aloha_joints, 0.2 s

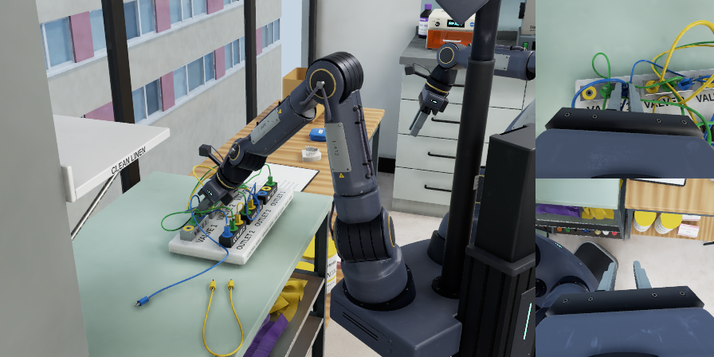R joints -22 -18 -15 113 -11 70 -38, 331 -239 212, 26 26 -93, 71 -71 0, 30. L joints -47 19 -68 119 -35 9 39, 479 362 81, 57 27 -78, 43 -90 0, 11. Torso joints 411. Base. Camera -785 1046 788, 75 -53 -40, -58 -82 -1
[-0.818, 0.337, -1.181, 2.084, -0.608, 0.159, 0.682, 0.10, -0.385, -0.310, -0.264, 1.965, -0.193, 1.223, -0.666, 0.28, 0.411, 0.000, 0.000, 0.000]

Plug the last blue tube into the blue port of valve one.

[-0.798, 0.340, -1.164, 2.085, -0.603, 0.160, 0.678, 0.00, -0.385, -0.309, -0.263, 1.964, -0.193, 1.224, -0.665, 0.28, 0.411, 0.000, 0.000, 0.000]
